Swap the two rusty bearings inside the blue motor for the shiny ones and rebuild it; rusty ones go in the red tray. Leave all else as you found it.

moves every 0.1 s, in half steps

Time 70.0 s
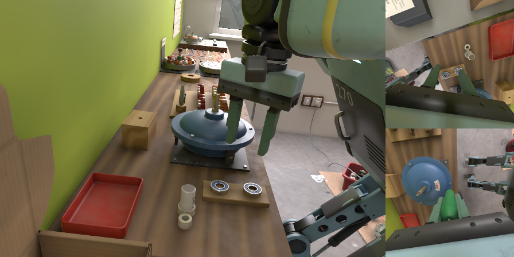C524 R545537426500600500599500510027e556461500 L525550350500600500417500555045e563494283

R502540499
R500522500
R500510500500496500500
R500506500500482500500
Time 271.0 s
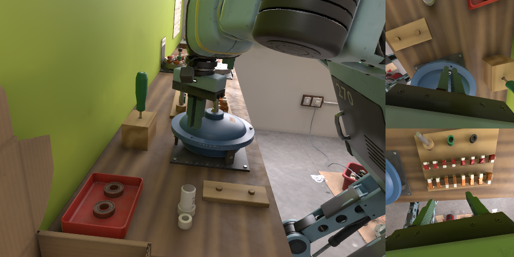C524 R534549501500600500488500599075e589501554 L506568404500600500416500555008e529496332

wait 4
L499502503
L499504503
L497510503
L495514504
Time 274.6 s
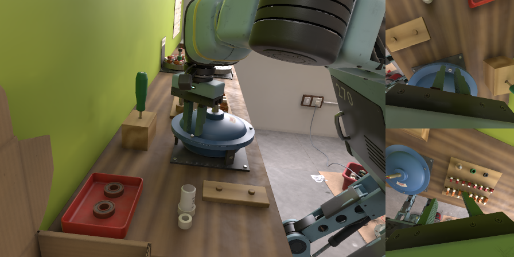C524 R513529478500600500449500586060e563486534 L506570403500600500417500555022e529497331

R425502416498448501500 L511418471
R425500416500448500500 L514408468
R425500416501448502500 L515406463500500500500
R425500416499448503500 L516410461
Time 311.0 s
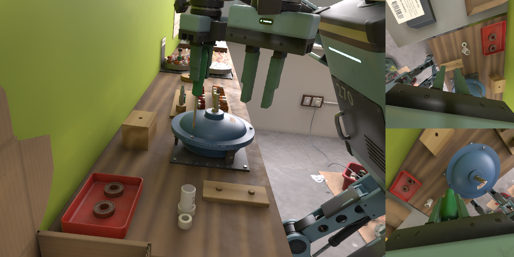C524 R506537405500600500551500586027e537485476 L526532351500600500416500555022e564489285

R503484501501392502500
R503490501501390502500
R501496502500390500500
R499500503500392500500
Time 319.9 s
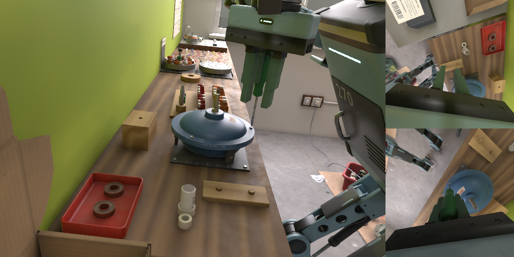C524 R545541426500600500427500431027e539494503 L526532351500600500416500555022e564489285

R500516500500508500500
R500508500500518500500
R501508502500552500500
R501508502502588499500
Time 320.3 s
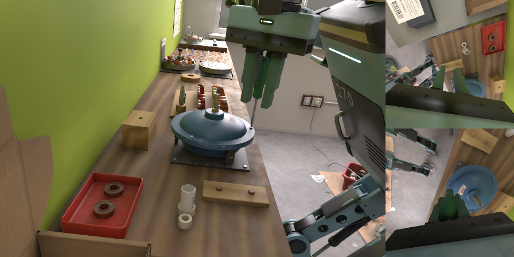C524 R545542426499600500412499453027e539494503 L526532351500600500416500555022e564489285

R500508500502604499500e507476502
R500508500502610499500e509472501
R501508502500610500500e512470504
R501508502500610500500e513470500
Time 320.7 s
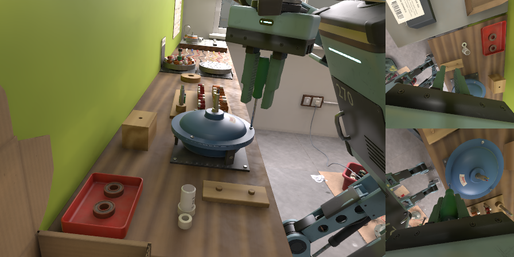C524 R545542426500600499405500531027e541488503 L526532351500600500416500555022e564489285

R500508500502610499500e510472499
R502506499502610499500e511470494
R502506499502610499500
R500506500502610499500
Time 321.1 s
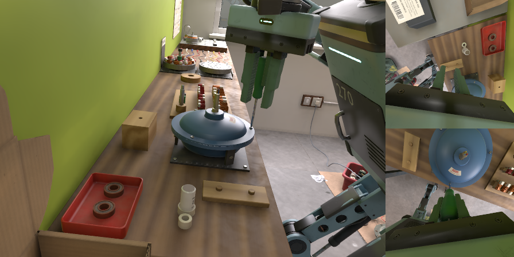C524 R545542426500600500457500590027e544481503 L526532351500600500416500555022e564489285

R500506500502610499500e515468493
R499506498502610499500
R499506498502610499500e518462490
R500506500500610500500
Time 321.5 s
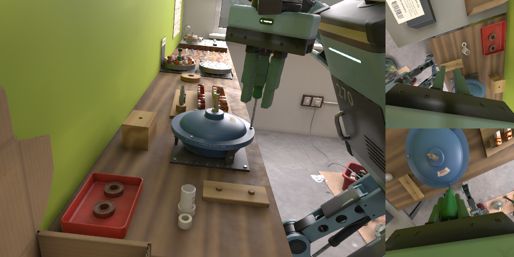C524 R545542425500600500536500593027e547474501 L526531351500600500416500555022e564489285

R500506500500610500500
R497506499502610499500
R497506499502610499500e523460482
R498506501500602500500
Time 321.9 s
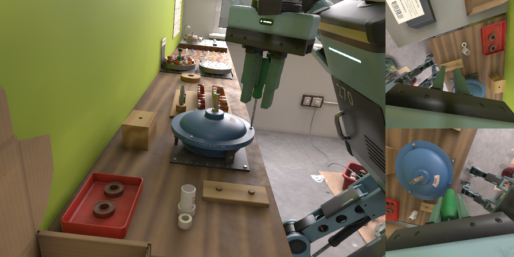C524 R545542425500600500592500539027e552466499 L526532351500600500416500555022e564489285

R498506501500564500500
R500506500500524500500
hold
hold
R500496500
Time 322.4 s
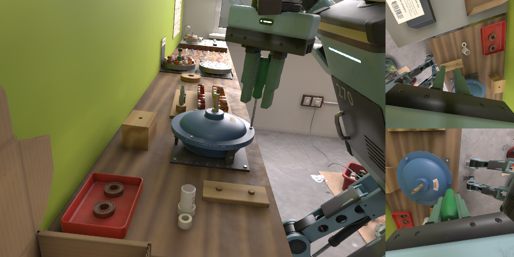C524 R545542425500600500598500520027e554463498 L526532351500600500416500555022e564489285

R500488500500492500500
R500480500500454500500e487522511
R502480499500414500500e472544518
R500482500500394500500e472546516
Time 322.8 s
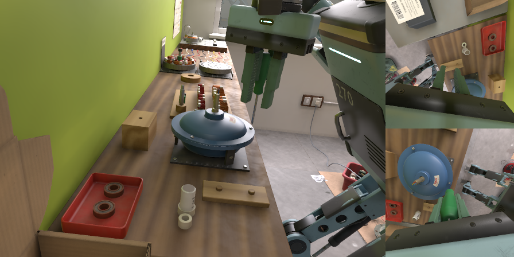C524 R545539425500600500586500550027e551468501 L526532351500600500416500555022e564489285

R501482502501392502500
R501482502501390502500
R503484501500390500500
R500490500500392500500
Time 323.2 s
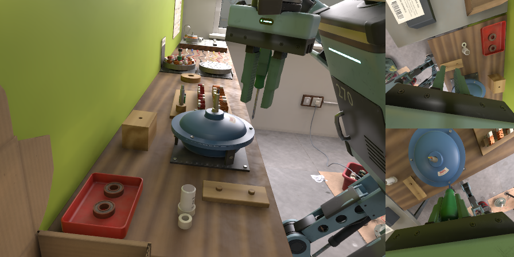C524 R545535426500600500532500595027e547475503 L526532351500600500416500555022e564489285

R498496501500392500500
R501500502500390500500e484532501
R501500502500392500500
R500500500498394501500e490522501
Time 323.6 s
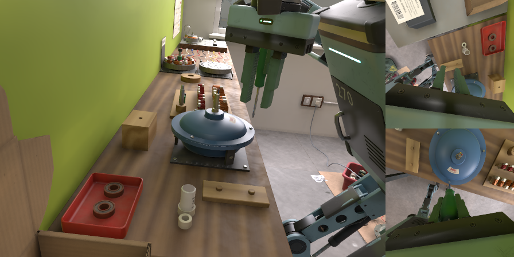C524 R545534426500600500454500589027e543483503 L525532351500600500416500555022e564489285

R498502501498396501500e492520503
R498500501500394500500
R500500500500392500500
R500500500500390500500e488528496
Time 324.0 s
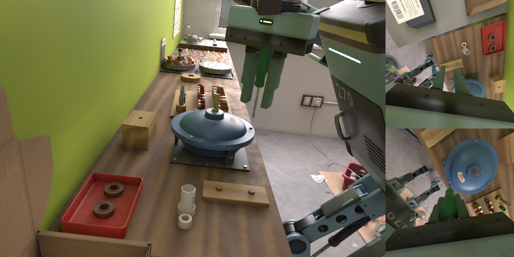C524 R545535426500600500405500530027e540489503 L526532351500600500416500555022e564489285

R498500501500390500500
R498500501500390500500
R499500498500392500500
R499500498500392500500e490524491
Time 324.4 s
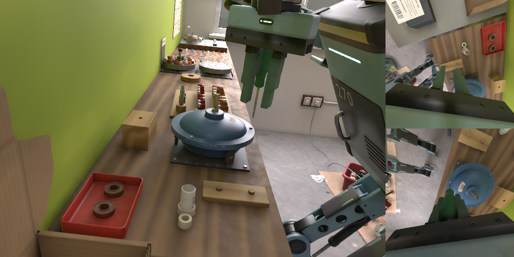C524 R545535426500600500418500443027e538495501 L525532351500600500416500555022e564489285

R499500498498392501500
R500500500498390501500
R500502500500392500500e492524490
R499500498500404500500e502492499
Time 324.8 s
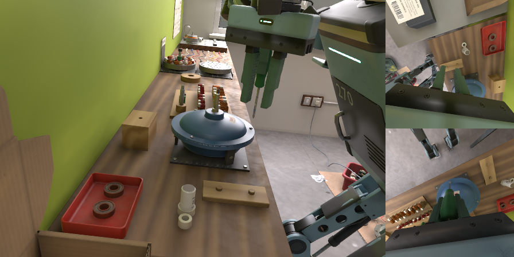C524 R545535426500600500474500403027e536501500 L526532351500600500416500555022e564489285

R499500498500420500500e509468508
R500498500501446502500e510466511
R500498500498468501500e508476506
R500502500500486500500
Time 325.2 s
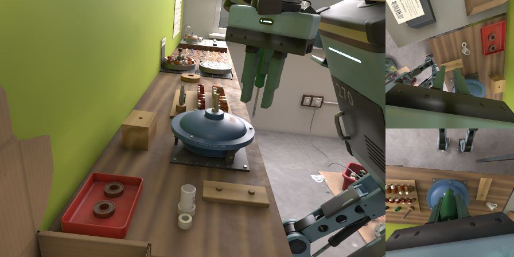C524 R545535426500600500527500404027e538495501 L526532351500600500416500555022e564489285

R500500500500496500500
hold
hold
R498524501500512500500
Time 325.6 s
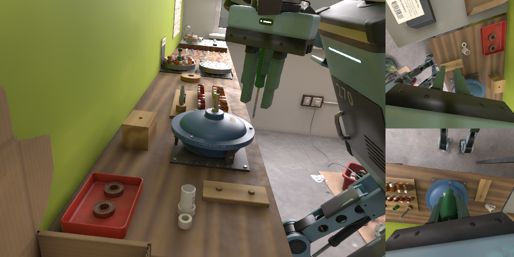C524 R545535426500600500529500404027e538495501 L526532351500600500416500555022e564489285

R498544501500524500500
R498540501500518500500
R500522500
R500510500500506500500
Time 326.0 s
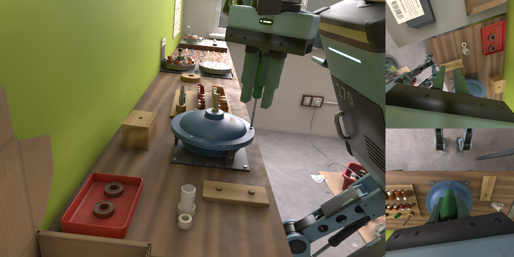C524 R544542426500600500518500402027e537499502 L526532351500600500416500555022e564489285

R500508500500518500500
R498508501500554500500e505484503
R501508502502592499500e508474504
R501508502502610499500e508476504
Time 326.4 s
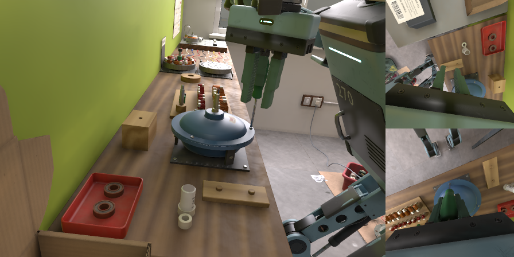C524 R544542426500600500480500402027e538495502 L526532351500600500416500555022e564489285

R501508502500614500500e508478506
R501508502500616500500e510474505
R501508502500616500500e511472501
R503508501502616499500e510472499
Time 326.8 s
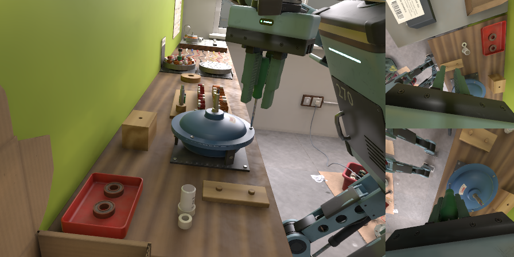C524 R545542426500600500409500459027e540489503 L526532351500600500416500555022e564489285

R503508501502614499500e511472501
R502508499500614500500e512470498
R500508500500616500500e513468496
R500508500500614500500e513468496
